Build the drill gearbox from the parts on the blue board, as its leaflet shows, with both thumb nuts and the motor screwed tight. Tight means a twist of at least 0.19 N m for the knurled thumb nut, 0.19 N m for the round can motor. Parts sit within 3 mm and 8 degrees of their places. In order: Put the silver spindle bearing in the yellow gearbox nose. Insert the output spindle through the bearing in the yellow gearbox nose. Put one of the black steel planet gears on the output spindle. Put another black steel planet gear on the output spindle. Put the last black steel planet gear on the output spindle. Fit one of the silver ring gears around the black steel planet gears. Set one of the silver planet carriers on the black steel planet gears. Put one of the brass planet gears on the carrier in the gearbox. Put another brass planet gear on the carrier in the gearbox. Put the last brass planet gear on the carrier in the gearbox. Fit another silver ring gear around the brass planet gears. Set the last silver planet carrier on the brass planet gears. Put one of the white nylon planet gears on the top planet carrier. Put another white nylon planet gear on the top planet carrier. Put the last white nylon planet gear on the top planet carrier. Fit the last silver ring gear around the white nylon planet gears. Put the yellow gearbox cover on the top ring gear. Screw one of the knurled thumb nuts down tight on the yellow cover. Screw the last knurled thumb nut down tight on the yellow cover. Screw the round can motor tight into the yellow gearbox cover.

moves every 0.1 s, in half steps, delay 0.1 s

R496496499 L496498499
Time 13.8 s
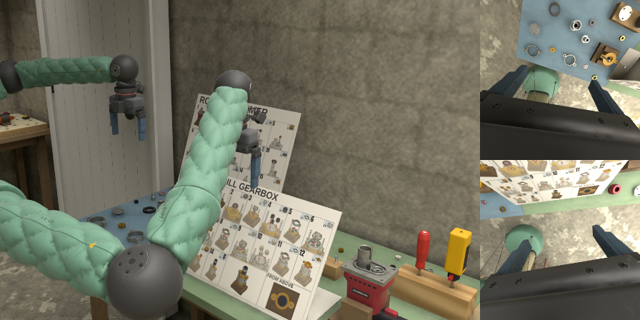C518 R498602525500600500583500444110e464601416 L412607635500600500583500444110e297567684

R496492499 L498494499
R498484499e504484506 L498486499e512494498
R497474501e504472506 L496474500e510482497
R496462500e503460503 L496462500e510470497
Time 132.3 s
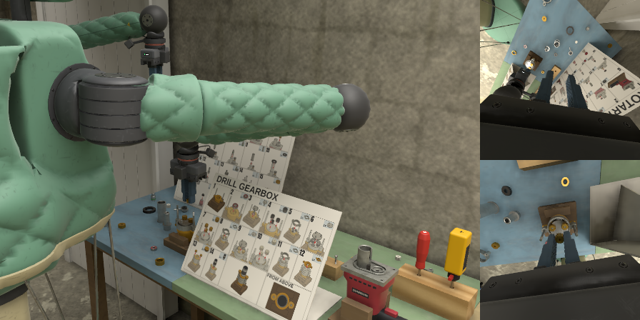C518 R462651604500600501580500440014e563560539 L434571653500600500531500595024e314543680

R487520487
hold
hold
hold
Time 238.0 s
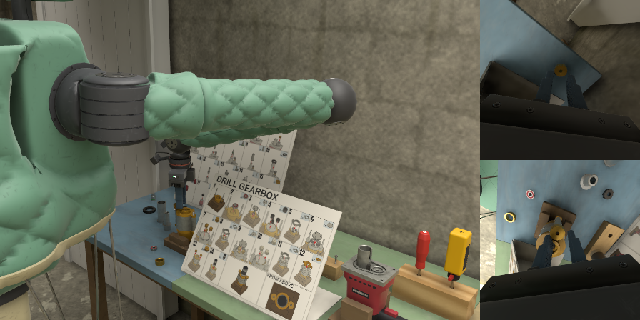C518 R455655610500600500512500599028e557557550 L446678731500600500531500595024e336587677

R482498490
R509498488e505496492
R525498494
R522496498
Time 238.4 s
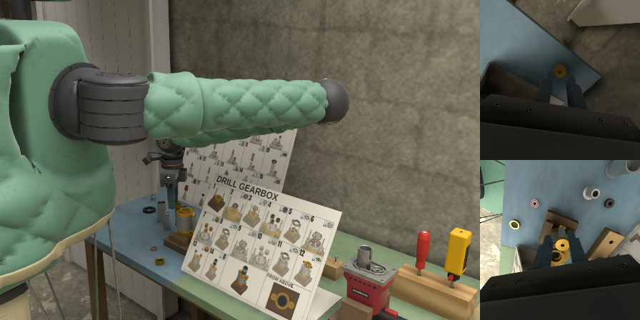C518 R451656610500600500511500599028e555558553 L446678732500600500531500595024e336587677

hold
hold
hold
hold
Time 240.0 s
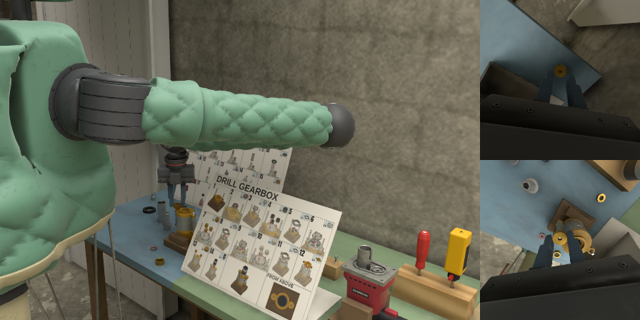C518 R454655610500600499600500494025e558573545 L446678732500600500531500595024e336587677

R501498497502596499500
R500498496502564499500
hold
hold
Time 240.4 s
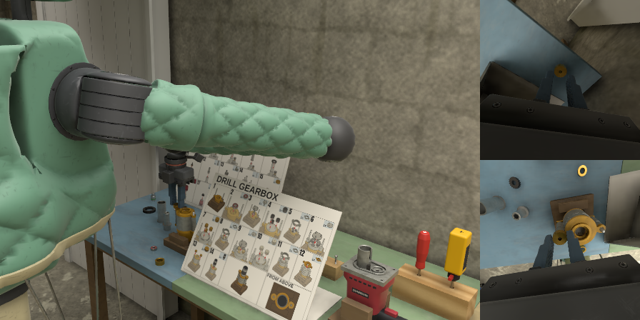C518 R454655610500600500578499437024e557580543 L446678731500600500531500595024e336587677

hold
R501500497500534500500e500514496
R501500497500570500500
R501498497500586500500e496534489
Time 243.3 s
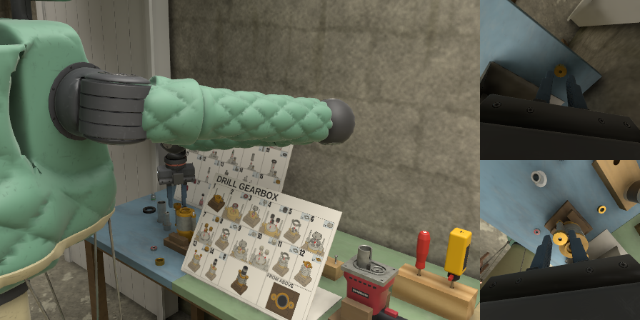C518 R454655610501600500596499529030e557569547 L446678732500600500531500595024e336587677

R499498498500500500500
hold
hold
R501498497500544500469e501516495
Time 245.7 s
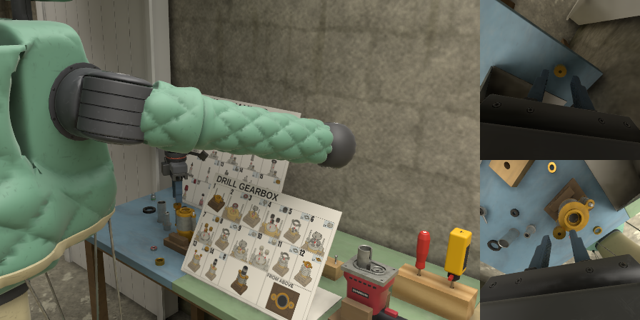C518 R454648610500600499531499405034e558583540 L446678732500600500540500592040e336587677

R529386487e525438480 L501496497500538500500
R544394483e529440466 L501494497502538499500
R565406477e536442443 L500496496500540500500
R582424474 L501496497500538500500
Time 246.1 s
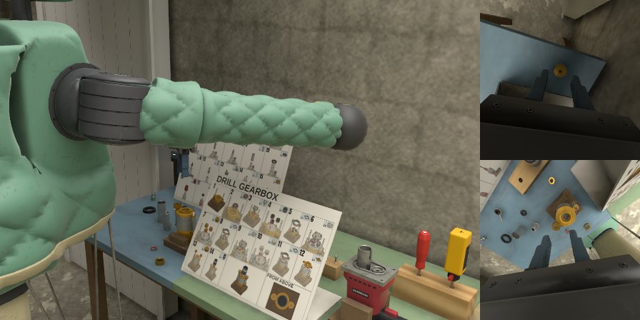C518 R461626607500600500532500405034e563570536 L446678731500600500564500577040e336586678

R595448468 L501496497500532500500
R605468465 L501496497500526500500
R611488464 L499496498500516500500
R612500465e527492390
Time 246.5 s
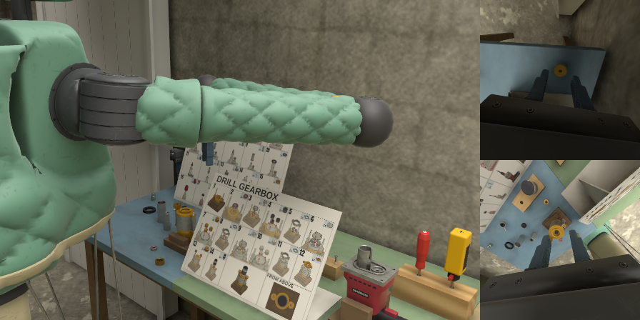C518 R481616601500600500532500405034e571562517 L446678731500600500579500561040e336586678

R612508465e523494391
R611512464e515496397
R611516464e510502403
R609520465e507500407
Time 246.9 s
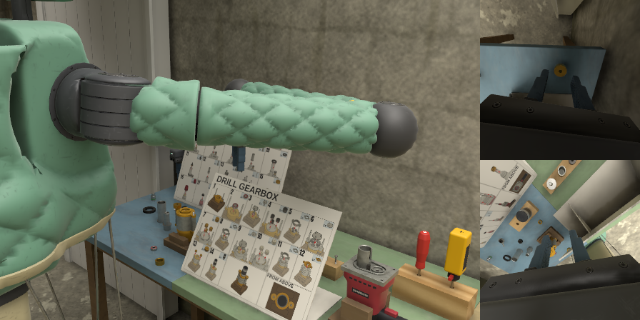C518 R504619594500600499532500405034e576560494 L446678731500600500580500560040e336586678

R606530467e503502416
R592544470
R567556479
R537560487
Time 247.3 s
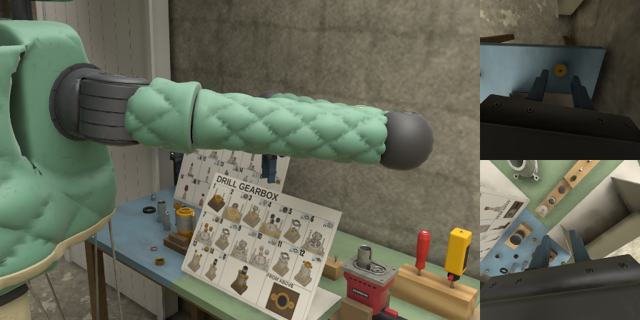C518 R525626588499600499531499405034e577560474 L446678731500600500580500560040e336586678

R513538495
R501514497
R496498500
hold
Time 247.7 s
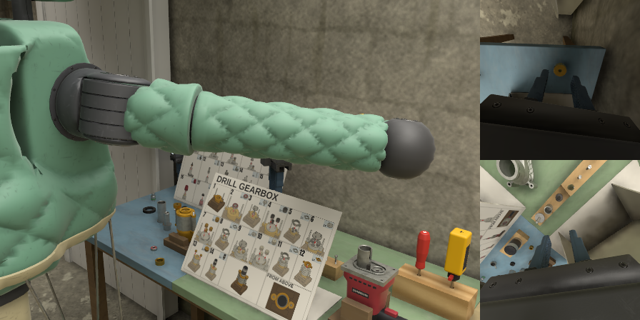C518 R529633587500600499531499405034e576563471 L446678731500600500580500560040e336586678

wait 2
R497496499 L497498499
R496496500
L496498500
L497498499
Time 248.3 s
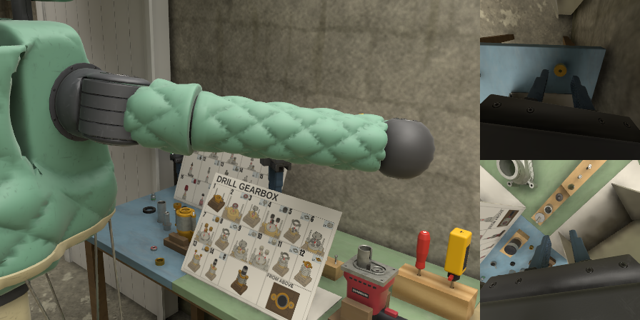C518 R528633587500600499531499405034e576563471 L446678731500600500580500560040e336586678

hold
hold
L497514499
L497532499
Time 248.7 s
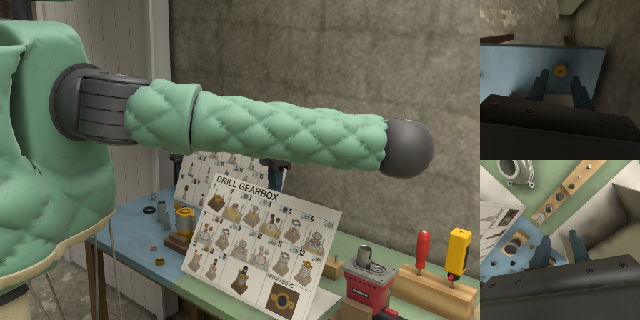C518 R528633587500600499532499405034e576563471 L446678732500600500580500560040e336586678

L497536499
L500524500
L499512498
hold
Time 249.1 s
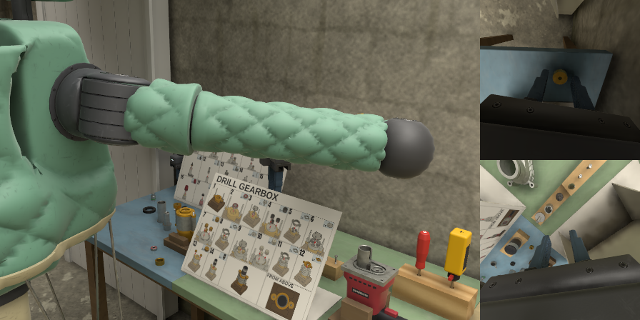C518 R528633587500600499532499405034e576563471 L446685732500600500580500560040e338589677

hold
R497496499
L499496498500500500460
hold
hold
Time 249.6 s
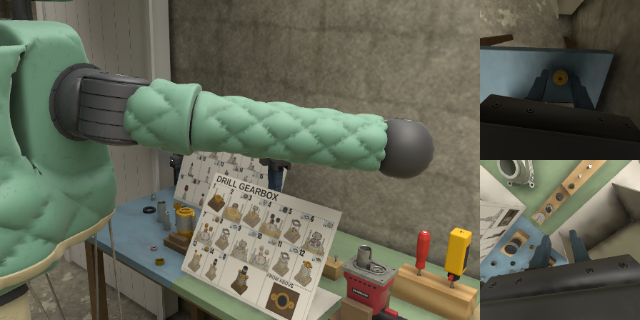C518 R528633587500600499532499405034e576563471 L446685731500600500580500560040e338589677

L497498499
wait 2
L497494499
L492476502
L483454510
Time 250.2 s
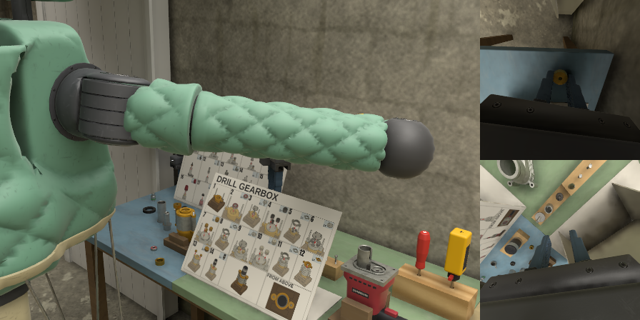C518 R528633587500600499532499405034e576563471 L446685732500600500580500560024e338589677

L455440527
L428438539
L410438537
L412438520500504500500
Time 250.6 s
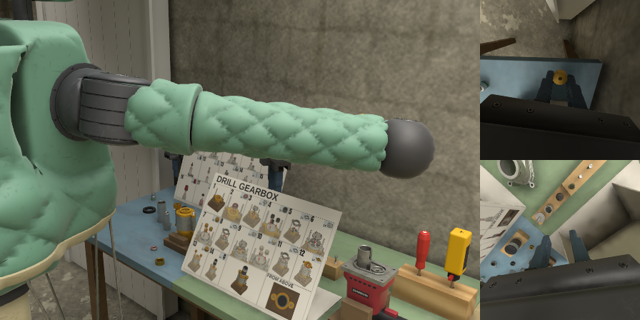C518 R528633587500600499532499405034e576563471 L437675737500600500580500561024e330584678

L433436482500516500500
L463432443500530500500
L495436414500538500500
L514446403498540501500
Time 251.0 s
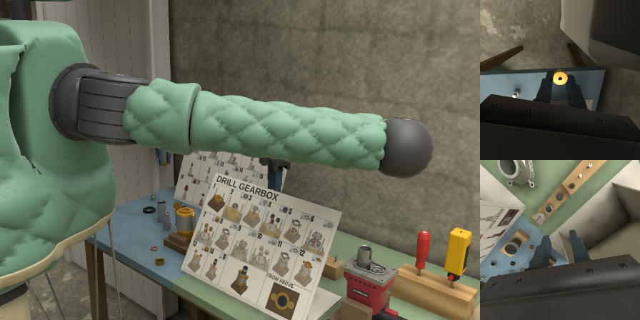C518 R528633587500600499531499405034e576563471 L424662734500600500586499551024e314577677

L527456397498540501500
L532460399498540501500
L535464395498540501500
L536468397500540500500
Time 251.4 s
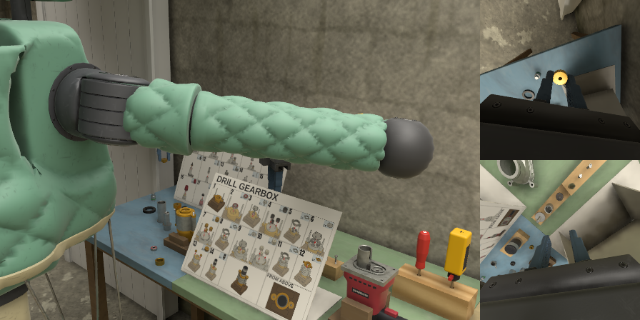C518 R528633587500600499532499405034e576563471 L428653714500600500597500525024e309573677

L537472394500540500500e526492508
L536472397498540501500
L537474394498540501500
L538478396497540499500
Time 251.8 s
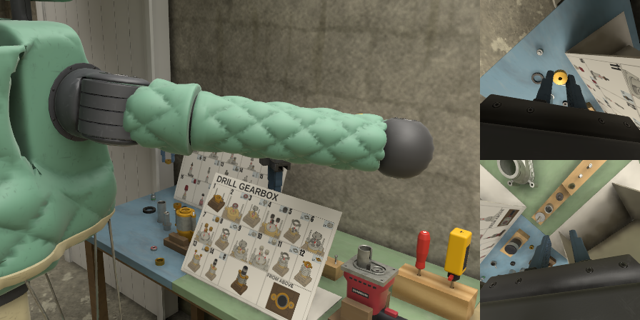C518 R528633587500600499532499405034e576563471 L436647693500600501600500496024e311571678

L537482394499540498500
L537484394500540500500
L536486392500540500500
L537488391500540500500
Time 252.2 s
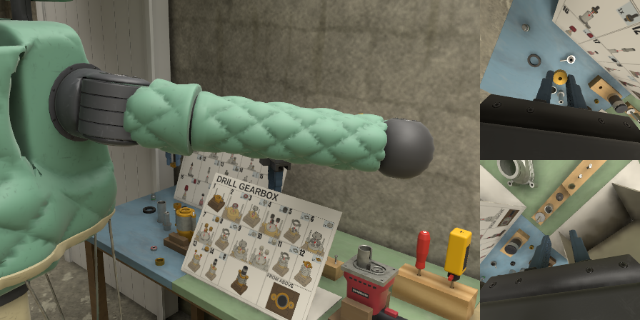C518 R528633587500600499532499405034e576563471 L444643672500600500595500469024e318571679

L534490393500538500500
L534492393498540501500e567506506
L533494392498540501500e573506505
L534496393499540498500e578506502
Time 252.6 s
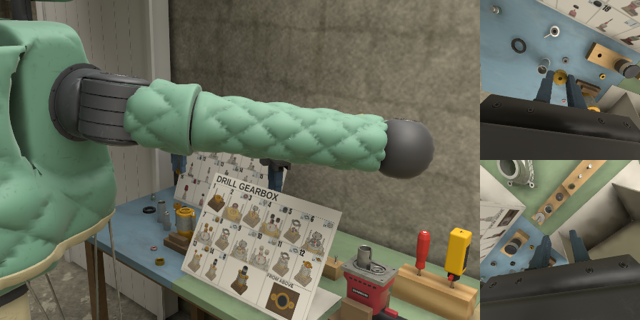C518 R528633587500600499532499405034e576563471 L451642649500600500582500443024e330573680

L532500390499540498500e579514499
L530502395500538500500
L530506391500540500500
L529508394500540500500
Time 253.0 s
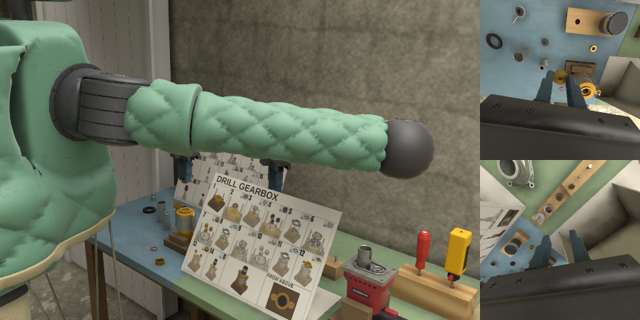C518 R528633587500600499531499405034e576563471 L459642627500600500563500422024e345574681

L528510392498540501500
L528514399498538501500
L522524417499530498500
L515528440499520498500
